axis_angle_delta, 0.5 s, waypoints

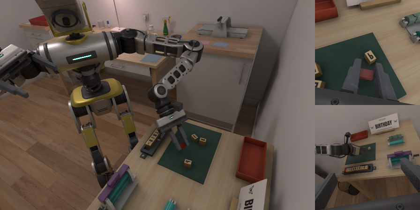R 330 -123 361, 53 71 -46, 74 -66 -15, 110. L 524 242 73, 71 10 -69, 8 -99 -6, 23. Base. Camera 885 39 605, -73 25 -64, 39 92 -8

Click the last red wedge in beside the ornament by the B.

right position: 0.0 0.0 0.0
left position: -6.2 -8.8 -0.1; rotation: 0.08 -0.02 -1.00 42.0; gripper: 0.0
base: 0.0 0.0 0.0
